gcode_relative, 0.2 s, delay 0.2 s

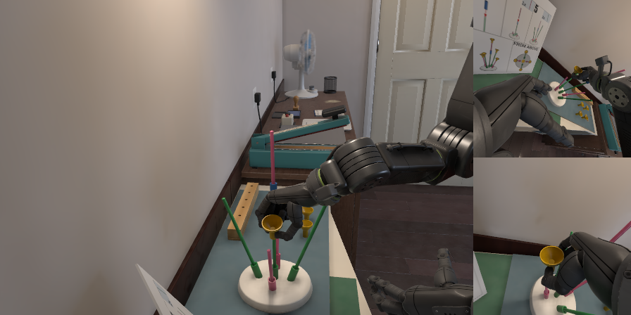R 547 -130 154, 37 8 -92, 63 -75 19, 4, tips 15 26 90, 16 47 91, 6 37 55, -8 35 49, -18 34 44. L 397 51 191, -22 -96 -15, -88 13 45, 81, tips 13 10 103, 18 -89 104, 3 -90 105, -11 -90 102, -24 -88 86. Base. Camera 678 455 533, -12 -93 -36, -99 15 -5

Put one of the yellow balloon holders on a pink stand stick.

T1 G91 G1 X0.1 Y-1.8 Z-3.3 A0.1 B0.0 C-0.3 S0.0
T2 G91 G1 X-0.4 Y-0.1 Z0.2
